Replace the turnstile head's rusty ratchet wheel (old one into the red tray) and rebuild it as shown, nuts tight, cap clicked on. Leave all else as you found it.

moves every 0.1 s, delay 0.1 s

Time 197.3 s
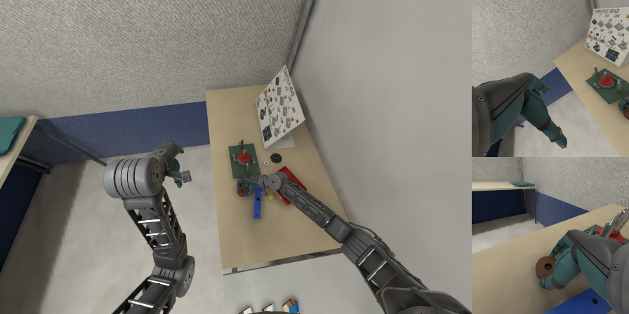C563 R511708308466588466430500571030t515515624i514576625m506544570r490540562e600639243 L454619302499600500516500401096t515512623i521394624m504394625r487393622e456644228 E491563

R500467500m500500497r500500497
R500456503
R501451508500501501500m500500497r500501497
R502451518500503501500
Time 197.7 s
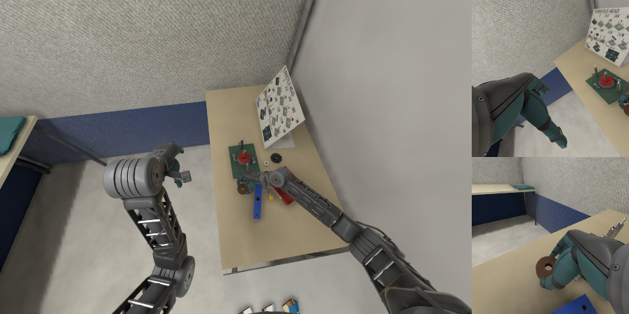C563 R511695308466588467430500571030t515515624i514576625m506544567r490540559e604637243 L454619302499600500516500401096t515512623i521394624m504394625r487393622e456644228 E491563

R502456528500505500500m500500497r500501498
R503461538500507500500
R503464542500507500500
R504470545499508500500t500518497i503482496m500501499r500501499
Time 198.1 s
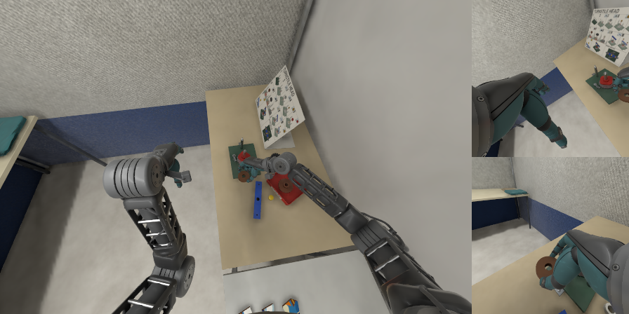C563 R511678320463588469436500577030t515515624i514576625m506544564r490542557e605633249 L454619302499600500516500401096t515512623i521394624m504394625r487393622e456644228 E491563

R503476549500509500500
R503484552500510500500
R504491553500510500500
R504499548500509500500
